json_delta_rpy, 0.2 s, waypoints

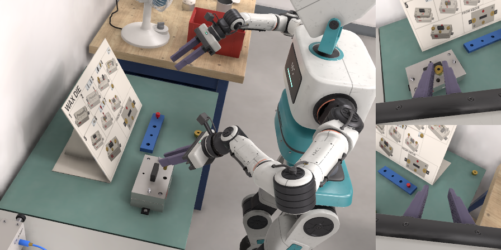R 486 -314 176, 72 26 -64, 34 -94 0, 48. L 487 162 129, 67 -30 -68, -41 -91 0, 21. Base. Camera 513 1241 1150, -5 -77 -63, -99 -3 13

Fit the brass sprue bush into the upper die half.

{"right": {"position": {"x": -0.2, "y": 0.3, "z": -0.1}, "rotation": {"roll": -0.1, "pitch": 0.0, "yaw": 0.0}}, "left": {"position": {"x": -2.2, "y": 12.6, "z": -19.9}, "rotation": {"roll": 0.0, "pitch": 0.0, "yaw": 1.5}, "grip": 0.00}, "base": {"forward": -0.7, "left": 0.0, "turn_left": 0.0}}
